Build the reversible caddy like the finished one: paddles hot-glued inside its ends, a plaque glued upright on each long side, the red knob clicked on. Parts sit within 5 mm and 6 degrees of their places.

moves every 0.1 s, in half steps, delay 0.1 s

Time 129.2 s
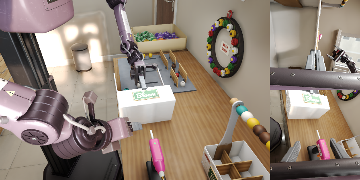C535 R490608348540563566588454490074e399516309 L506623421522537410510407464002e473548538

L516494484552476515500
L518506484552474519500
L520514482552474521500
L522522480550474523500
L524528480548474523500
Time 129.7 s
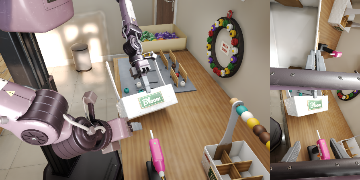C535 R490608348540563566588454490074e399515309 L511626415528576442536435433002e485544527

L526538484548474527500
L526544486546476529500
L520544492540476529500
L516544496536478530500
L516542502530474528500
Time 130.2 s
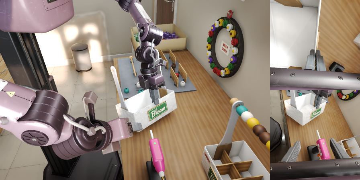C535 R490608348540563566588454490074e399515309 L518638411513598484564479426002e492547492

L516536510526466526500
L518526518518460520500e489488404
L516514522508458510500
L514506524504464502500
L504506518502478500500
